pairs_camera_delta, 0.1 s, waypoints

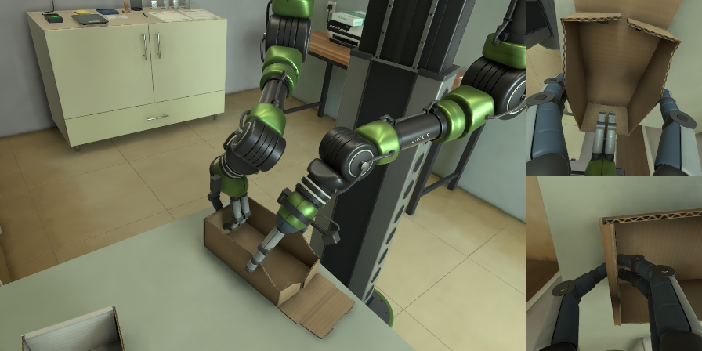R -80 99 826, -9 82 56, 73 44 -52, 5, tips 0 -11 143, 12 11 144, -12 10 145. L 25 136 733, -32 65 69, -63 39 -66, 126, tips 0 73 146, 12 -71 148, -12 -74 147. Base. Camera 592, 9 -83 -56

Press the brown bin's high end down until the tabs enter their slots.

R: position x=+0 y=+7 z=+4 rotation rx=+0.9 ry=-0.4 rz=+0.7 grip=-4 thumb thumb_x=+0 thumb_y=+15 thumb_z=-7 index index_x=+0 index_y=-10 index_z=-4 middle middle_x=+0 middle_y=-9 middle_z=-4 | L: position x=-1 y=+0 z=+1 rotation rx=+0.3 ry=-0.1 rz=+0.0 grip=-2 thumb thumb_x=+0 thumb_y=-1 thumb_z=+1 index index_x=+0 index_y=+3 index_z=+1 middle middle_x=+0 middle_y=+0 middle_z=+0 | base forward=+0 left=+0 turn_left=+0.0
